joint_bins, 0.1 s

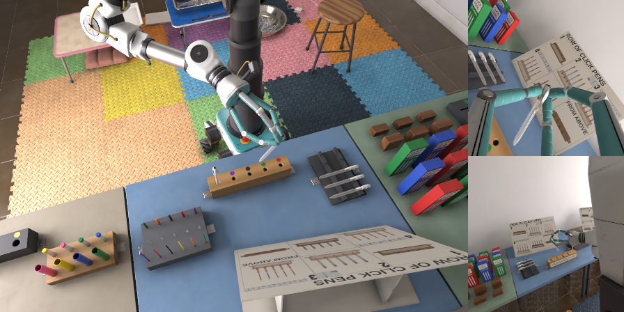R joints -24 39 -27 126 -44 -26 140, 483 -151 968, 92 28 -28, 36 -89 28, 5, tips 0 -13 199, 5 5 198, -5 5 199. Torso joints 447. Camera 827 -406 1556, -50 20 -84, 43 90 -4

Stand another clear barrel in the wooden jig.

120 105 149 124 134 155 121 0 128 128 128 128 128 128 128 128 128 128
